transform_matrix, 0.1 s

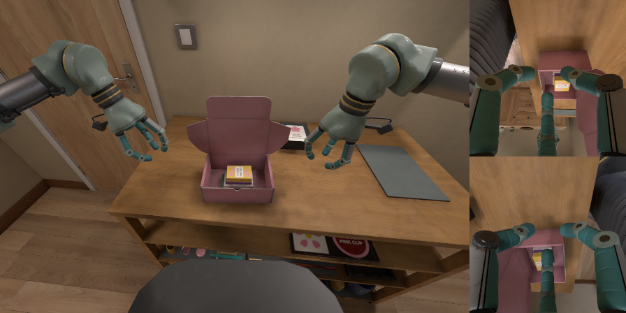R 480 -230 196, 8 8 -99, -78 62 -1, 38, tips 0 -27 147, 23 13 147, -23 13 146. L 498 231 199, -4 -39 -92, 89 41 -21, 38, tips 0 27 147, 23 -13 146, -23 -14 147. Base. Head 1 42. Camera 110 1 529, 74 1 -67, 2 -100 0
right matrix: -0.616 -0.784 0.076 0.480 -0.780 0.620 0.080 -0.230 -0.110 -0.010 -0.994 0.196; gripper: 0.038; thumb: 0.000 -0.027 0.147; index: 0.023 0.013 0.147; middle: -0.023 0.013 0.146
left matrix: -0.462 0.886 -0.037 0.498 0.823 0.413 -0.390 0.231 -0.330 -0.211 -0.920 0.199; gripper: 0.038; thumb: 0.000 0.027 0.147; index: 0.023 -0.013 0.146; middle: -0.023 -0.014 0.147
base: 0.000 0.000 0.000
head: 0.017 0.733

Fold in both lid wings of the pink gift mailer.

right matrix: -0.428 -0.899 0.089 0.496 -0.893 0.436 0.108 -0.231 -0.136 -0.033 -0.990 0.208; index: 0.023 0.014 0.147; middle: -0.024 0.013 0.147
left matrix: -0.254 0.966 -0.045 0.513 0.902 0.220 -0.372 0.232 -0.349 -0.135 -0.927 0.212; index: 0.024 -0.014 0.147
head: 0.016 0.733
